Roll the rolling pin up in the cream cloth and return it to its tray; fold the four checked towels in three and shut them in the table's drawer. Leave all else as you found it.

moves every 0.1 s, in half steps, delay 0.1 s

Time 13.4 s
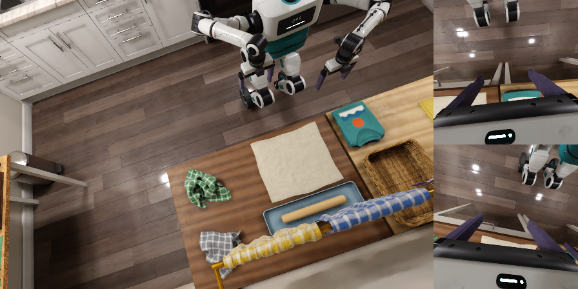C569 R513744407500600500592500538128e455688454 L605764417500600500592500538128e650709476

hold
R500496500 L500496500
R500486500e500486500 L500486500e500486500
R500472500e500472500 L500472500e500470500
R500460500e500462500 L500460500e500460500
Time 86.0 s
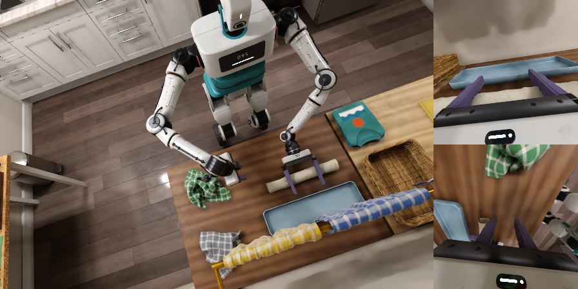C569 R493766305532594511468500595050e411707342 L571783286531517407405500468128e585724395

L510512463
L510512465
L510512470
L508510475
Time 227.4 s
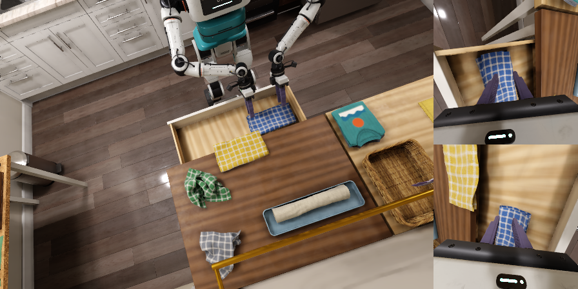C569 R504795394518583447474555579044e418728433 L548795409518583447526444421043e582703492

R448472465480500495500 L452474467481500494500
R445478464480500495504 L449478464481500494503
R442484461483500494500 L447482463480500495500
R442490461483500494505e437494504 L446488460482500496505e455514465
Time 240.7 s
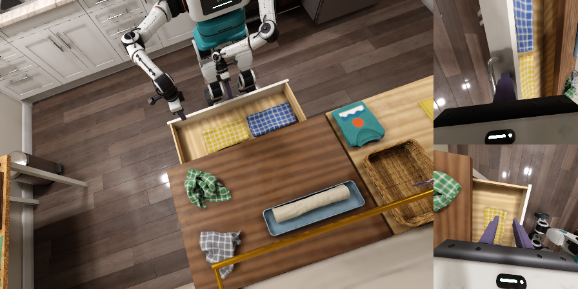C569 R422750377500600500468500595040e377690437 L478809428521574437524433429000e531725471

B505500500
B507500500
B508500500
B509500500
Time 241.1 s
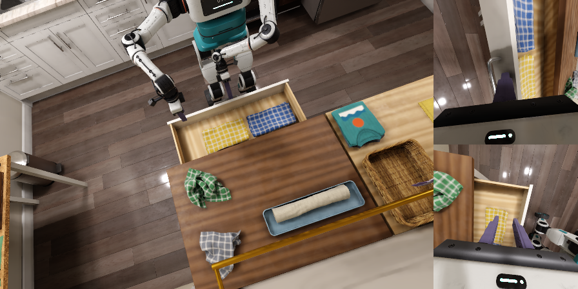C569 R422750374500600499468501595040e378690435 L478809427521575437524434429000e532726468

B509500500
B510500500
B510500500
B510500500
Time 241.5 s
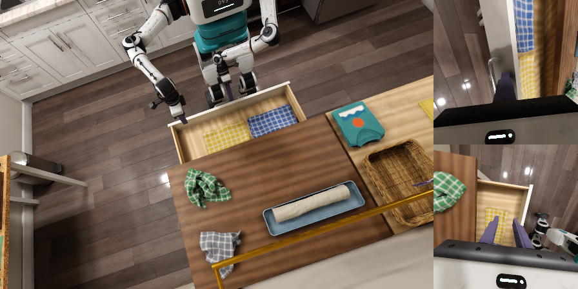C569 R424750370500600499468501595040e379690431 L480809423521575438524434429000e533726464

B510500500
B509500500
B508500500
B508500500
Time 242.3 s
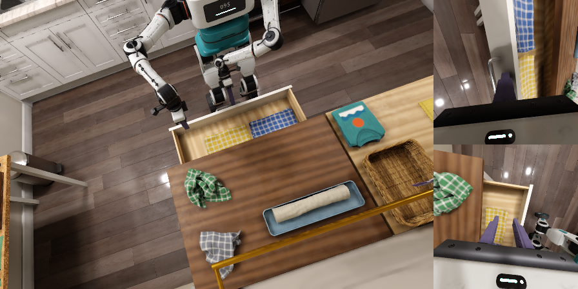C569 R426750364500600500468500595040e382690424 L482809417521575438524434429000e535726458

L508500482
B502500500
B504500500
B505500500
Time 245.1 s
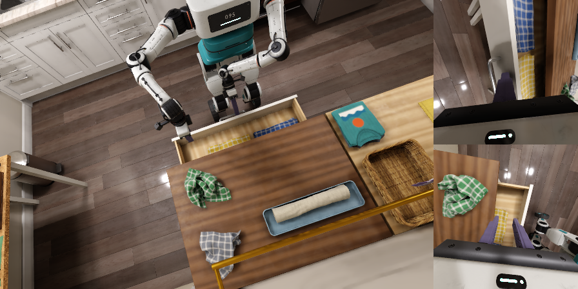C569 R432750347500600499468501595040e388690407 L488809400521575438524434429000e541726441

B510500500
B510500500
B510500500
B509500500
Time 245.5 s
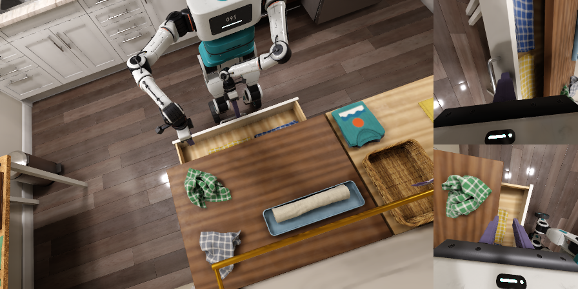C569 R434750342500600499468501595040e389690403 L489809395521575438524434429000e542726436

B508500500
B507500500
B506500500
B504500500
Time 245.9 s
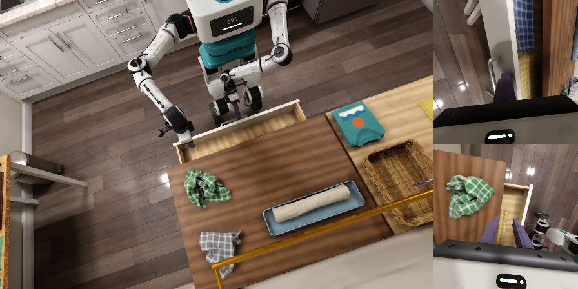C569 R435750339500600500468500595040e390690400 L490809392521575438524434429000e543726433

B503500500
hold
hold
B502500500
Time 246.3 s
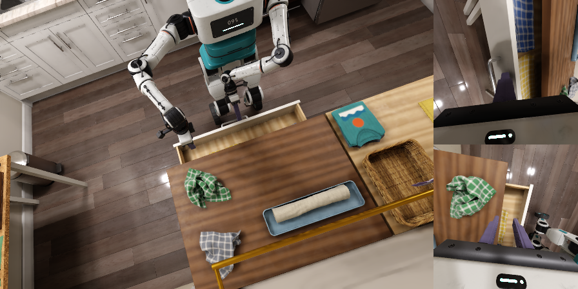C569 R435750339500600500468500595040e390690399 L490809391521575438524434429000e544726433

B504500500
B506500500
B507500500
B508500500
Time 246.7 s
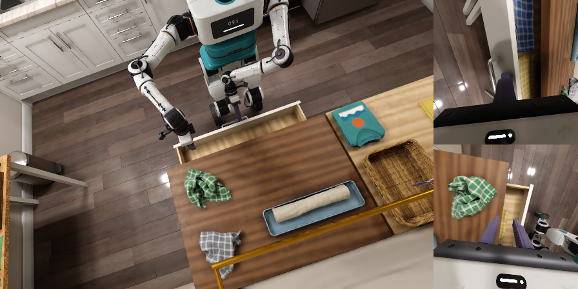C569 R436750336500600499468501595040e391690397 L491809389521575438524434429000e544726431

B509500500
B509500500
B510500500
B510500501
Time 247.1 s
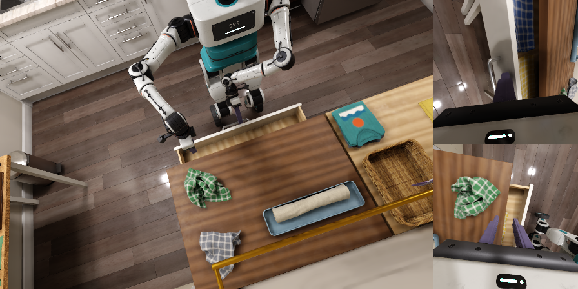C569 R437750333500600499468501595040e392690393 L492809386521575438524434429000e546726427

B510500501
B510500500
B509500500
B508500500
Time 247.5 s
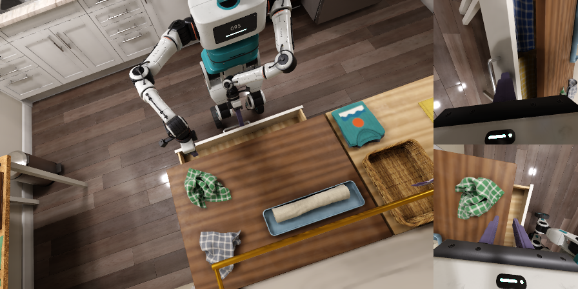C569 R438750328500600500468500595040e394690389 L494809382521575438524434429000e547726423

B507500500
B506500500
B504500500
hold
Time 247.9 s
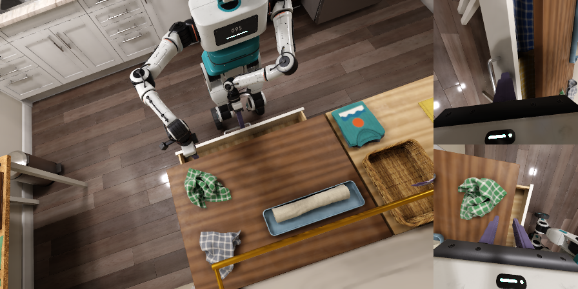C569 R439750326500600500468500595040e395690386 L494809379521575438524434429000e548726420

hold
B501500500
B503500500
B505500500
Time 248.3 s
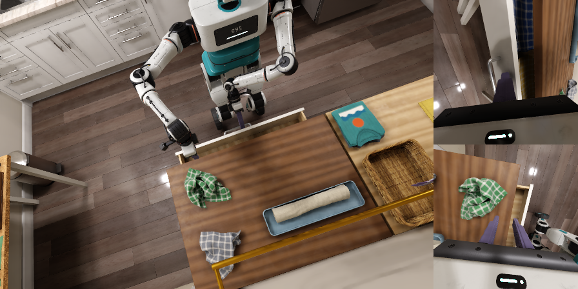C569 R439750326500600499468501595040e395690386 L495809379521575438524434429000e548726420

B506500500
B507500500
B508500500
B509500500
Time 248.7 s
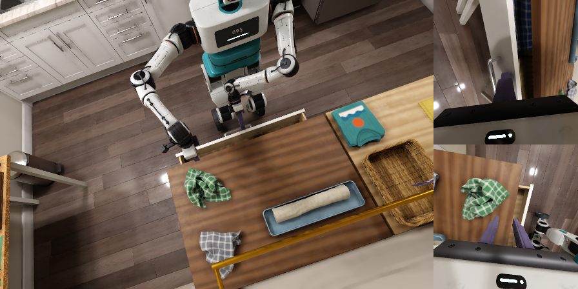C569 R440750323500600499468501595040e396690383 L495809376521575438524434429000e549726417

B510500500
B510500500
B510500501
B510500501
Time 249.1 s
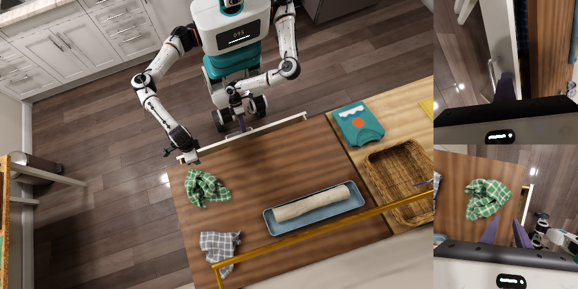C569 R442750319500600500468501595040e397690379 L497809372521575438524434429000e550726413

B510500500
B509500500
B508500500
B507500500
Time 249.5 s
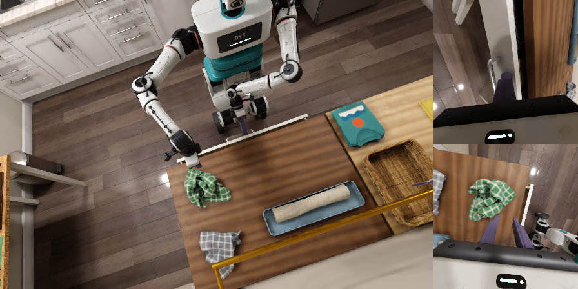C569 R443750315500600500468500595040e399690375 L498809368521575438524434429000e552726409

B505500500
B504500500
hold
hold
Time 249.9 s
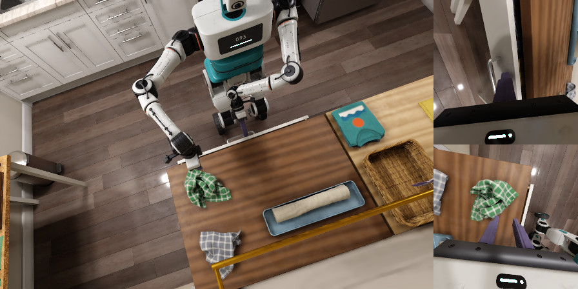C569 R444750313500600500468500595040e399690373 L499809366521575438524434429000e552726407

B501500500
hold
hold
hold
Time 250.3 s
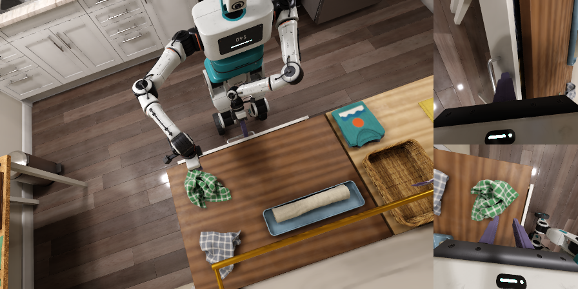C569 R444750313500600500468500595040e399690373 L499809366521575438524434429000e552726407

hold
L505500487500500500500
L509500474
L514500460
L518502449
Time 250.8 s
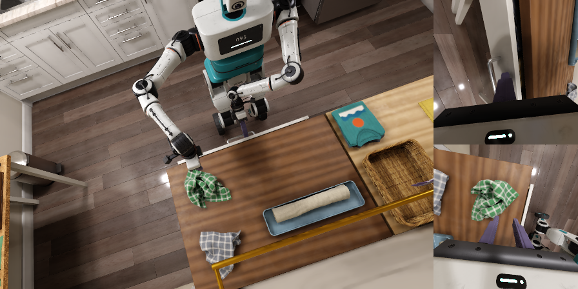C569 R444750313500600499467501595040e399690373 L499809365521576439524435428000e553725407

L518502449
L516502453
L514502460
L512502466
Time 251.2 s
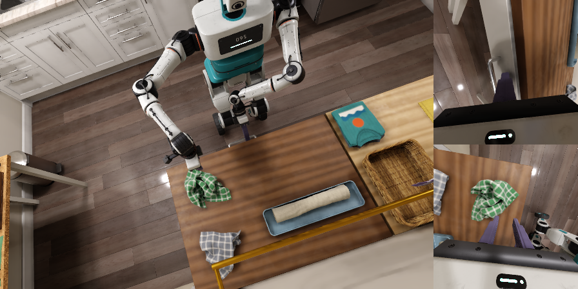C569 R444750313500600499468501595040e399690373 L501809358521576439524435428000e554724407

L510502470
L510502472
L508502475
hold
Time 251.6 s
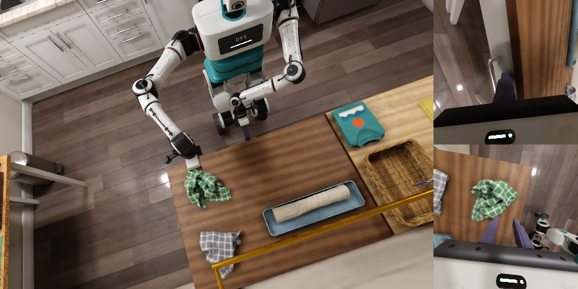C569 R444750313500600499468501595040e399690373 L502809356521576439524435428000e555724407

hold
L497496508
L488492534e494496498
L482484553
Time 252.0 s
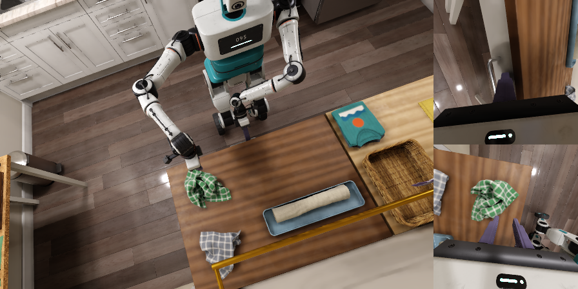C569 R444751312500600500468500595040e399690373 L502808357521576438524434428000e554724407

L485474550500500500510
L491466544507498504500
L500454538512494508520
L511438536516492510500
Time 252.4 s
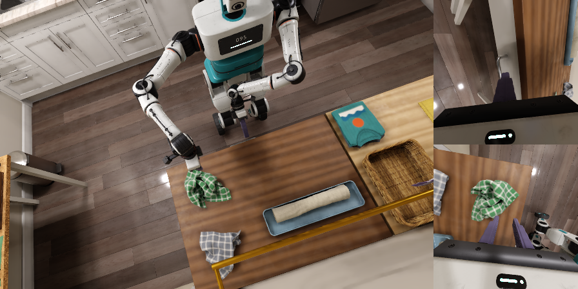C569 R444750313500600500468500595040e399690373 L499802368520578440526437427008e556721406

L517426536516494510511e543456498
L519426530516494510500
L520430522516492510505
L520440515518486510500
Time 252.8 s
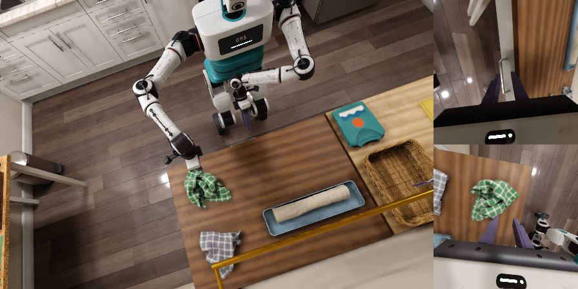C569 R444750313500600500468500595040e399690373 L503787375516585450534448422035e566712407

L518448508519482513505
L516452501518480515500
L518456498518478515505
L518462491520478515500
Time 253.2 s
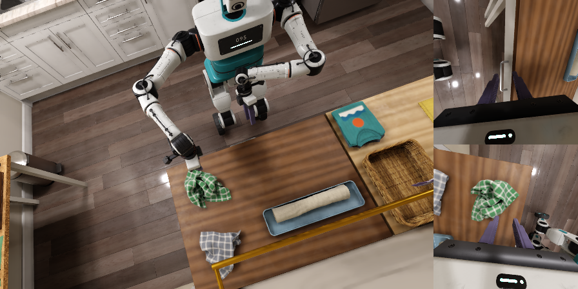C569 R444750313500600500468500595040e399690373 L506775376512593464550463421045e574709409

L517466487518480515500
L511480491510488508500
L503494497
L498500499500498500500
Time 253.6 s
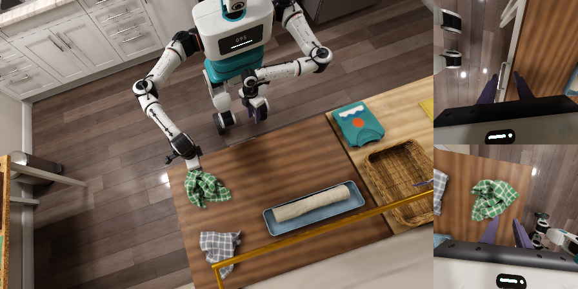C569 R444750313500600500468500595040e399690373 L509769375508597476561476425045e577708410

hold
L500500500500500500500 B501500499
B506500492
B517500478
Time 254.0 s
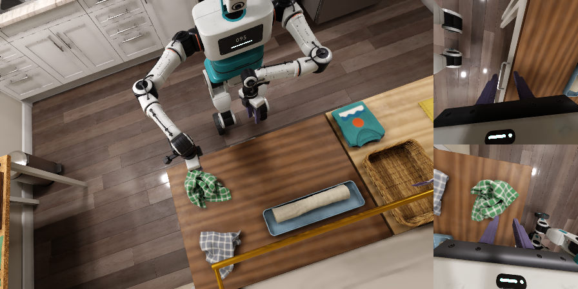C569 R444750313500600500468500595040e399690373 L509769374508597476561476425045e576708408

L499502497 B529499463
R497504497 B540498450
B548497439
B553497432
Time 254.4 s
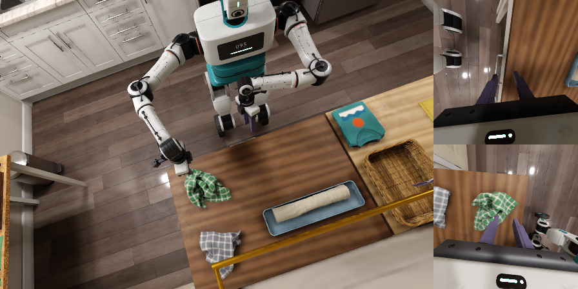C569 R428750306500600499480501598040e389690371 L500769359505597475552476418045e570708380

R498502499 L498500499 B555497429
L498500499 B555497430
B552496434
B546497441
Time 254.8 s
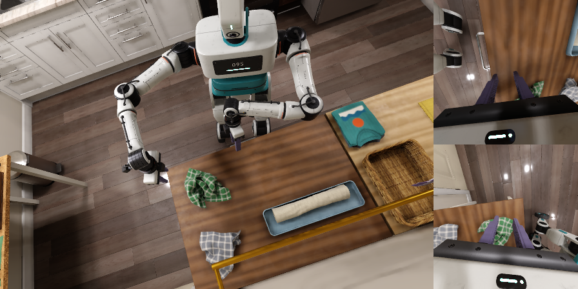C569 R398751298500600500501500600040e375690370 L481769335500597475533476409045e553708341

B537498452
B526499466
R504496501 B514499481
hold
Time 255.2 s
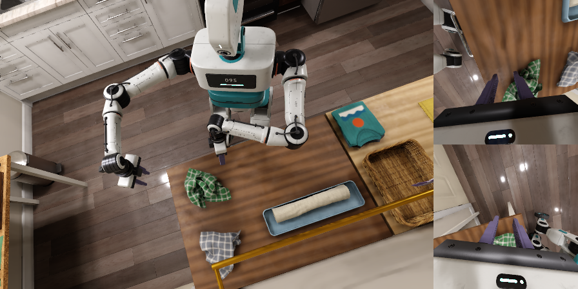C569 R380751297500600500514500599040e367690371 L466769322496597475521476405045e541708322

R504498499 L504498501
hold
hold
R498502499
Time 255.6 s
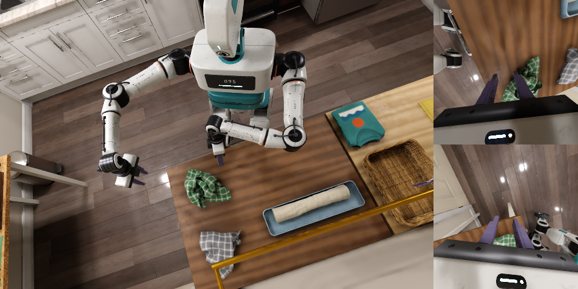C569 R380750297500600500514500599040e368690371 L466769322496597475520476405045e542708323

hold
hold
L484508492501500515500
L465516484502498532497
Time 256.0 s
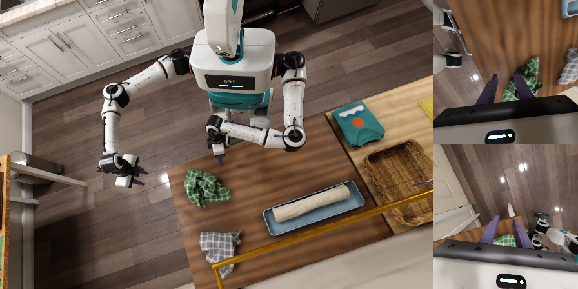C569 R380751297500600500514500599040e368690371 L464770321492596475521477405045e543709323

L460520480503498539500
L460520482503500539500
L461518484502500539500
L463516485501498540500
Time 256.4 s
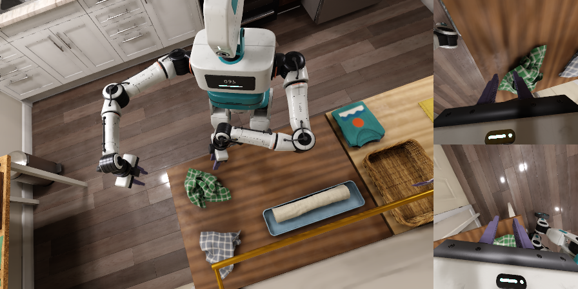C569 R380751297500600500514500599040e368690371 L456774317465591477528486405042e554719324

L463516485501498540500
L465518486502498539496
L464516488502498539500
L466516488502500537500
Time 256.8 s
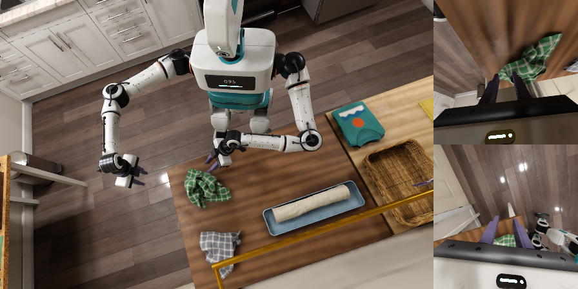C569 R380751297500600500514500599040e368690371 L448778314441577477532496405038e563731329

L470520490500500523500
L474522491
L475524493
L477524494
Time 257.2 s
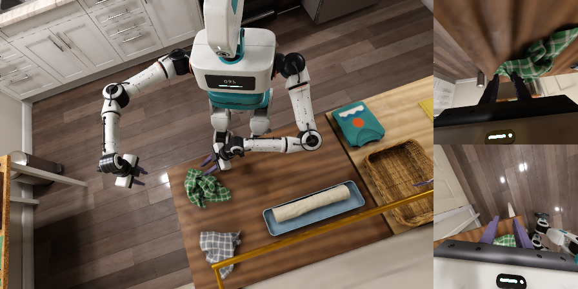C569 R380751297500600500514500599040e368690371 L442782312433571477532500405038e562737332

L477524494
L477524492
L479524493e477504499
L481522494
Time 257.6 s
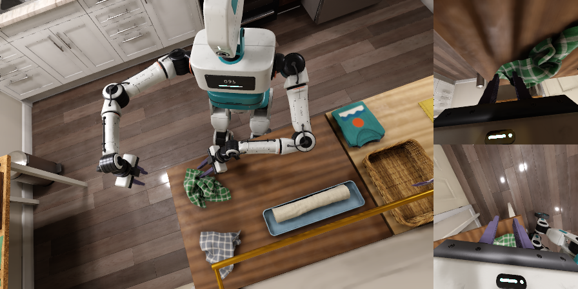C569 R380751297500600500514500599040e368690371 L437788311433571477532500405038e557738332

L489514496
L496506499
hold
hold
hold
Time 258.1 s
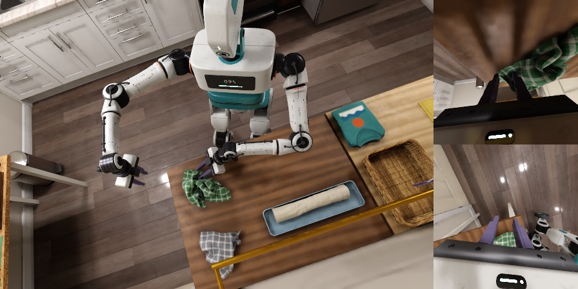C569 R380751297500600500514500599040e368690371 L435789310433571477532500405038e555739332

hold
hold
L502498501
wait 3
L497500501500500500495
L496498505500500500490
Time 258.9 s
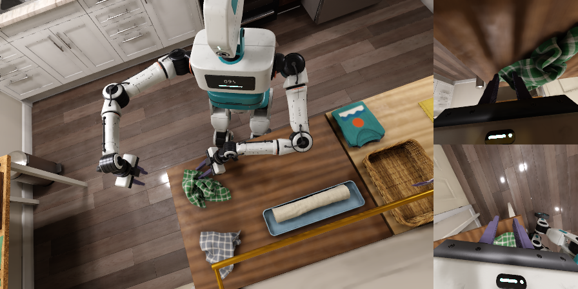C569 R380751297500600500514500599040e368690371 L435789310433571477532500405038e555739332

L496498507
L496498505
L493498502500500500497
L487498500
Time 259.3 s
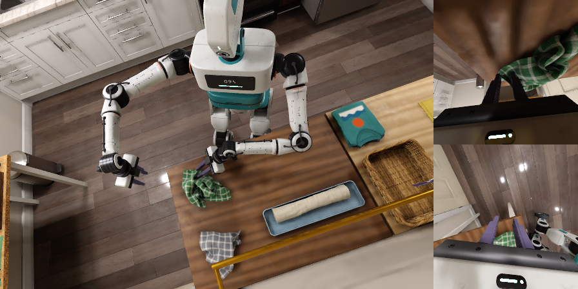C569 R380751297500600500514500599040e368690371 L434789311433571477532500405025e554739332

L484500497
L485500495
hold
hold
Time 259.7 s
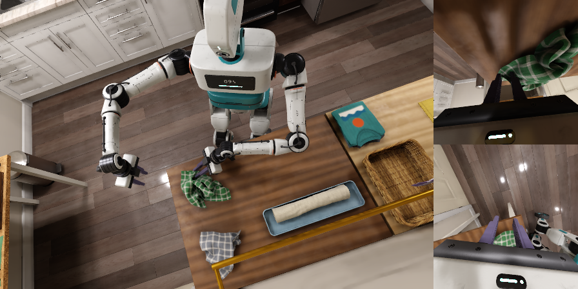C569 R380751297500600500514500599040e368690371 L431789311433571477532500405025e552739331

L500500500
L500500500500500500490
L500500500500500500490
L500500500500500500490
L500500500500500500493
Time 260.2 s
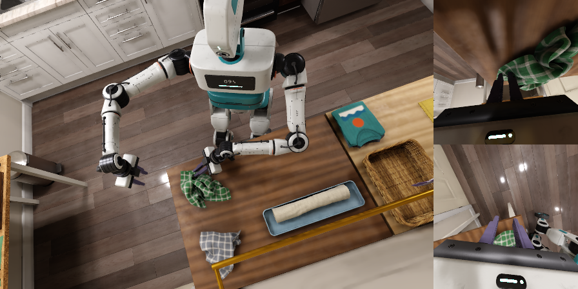C569 R380751297500600500514500599040e368690371 L431788311433571477532500405015e552739331

L500500500500500500493
L500500500500500500495
hold
hold
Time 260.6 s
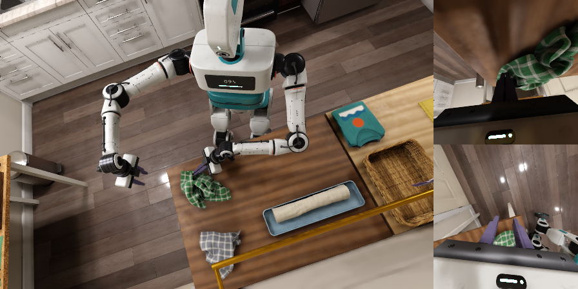C569 R380751297500600500514500599040e368690371 L431788311433571477532500405002e552739331

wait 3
R499496504500500500507 L503468497496496492500
R498492506500500500513 L507434492491494484500
R497488508 L508420488488494479500
R497488508500500500520 L508424488486492480500
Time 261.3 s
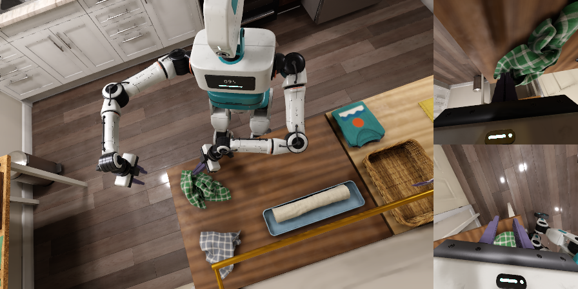C569 R379749298500600500514500599053e367690372 L433777309441575471535491407002e548732328

R498488506 L508424488486492480500e465436479
R499488502498498499506 L511424487488492481500e462432483
R503486499491490495500 L513424486486492480500e467434486
R505484498484480492506 L514426484483492482500
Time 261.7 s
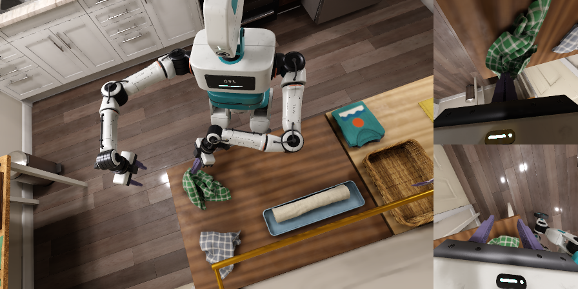C569 R379746298501600497511503599066e366689374 L435761306454579460538476411002e540718324

R506482496480476491500 L517424482482492483500
R508482496480476491506 L521426482482490483500
R512480496480476491500 L523426482481490483500
R513480498479476488506 L523426482481492481500
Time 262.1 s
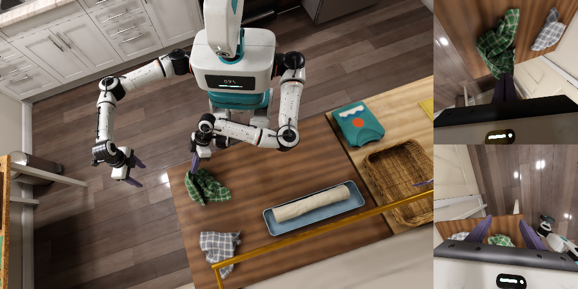C569 R381742298510598483494518598078e361691382 L439744303467578446540460417002e534705324

R515478499479476488500 L527426484481492481500
R515478499480476489506 L529428484482490483500
R520478498480476491500 L530430485482490483500e484440509
R519480500478476490503 L532432486482492483500
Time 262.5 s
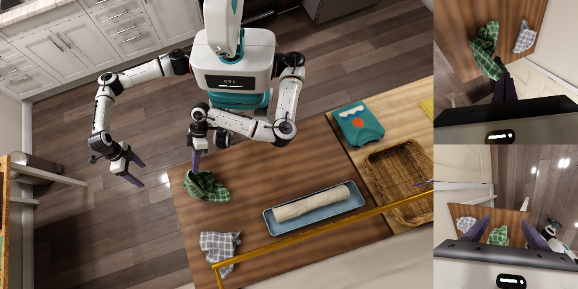C569 R385737297522593470478534591090e357693389 L446728299481573435538444426002e530693325

R521480501477476488500 L534434488482492483500e496444511
R525480500475478487503 L536434489486494487500e507428515
R531480502473478486500 L541436491487494489500e521416520
R535478503473478486504 L549436493486494491500e530414525
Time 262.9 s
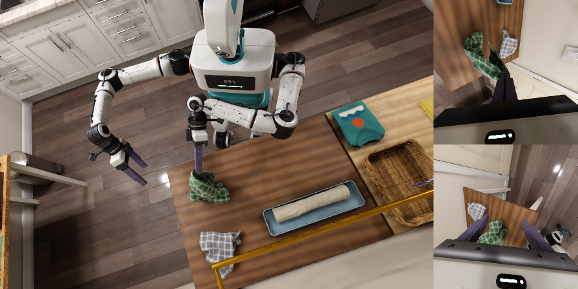C569 R390733298536584459467553578096e354696397 L454714297492567426535432435002e532677328

R539478505473478486500 L554438495487494489500e535416529
R545480505473478486503 L558440499487494489500e539418534
R547480505473478486500 L561440500487494489500e541422540
R548478508473478486503 L563440501487494489500e541434540
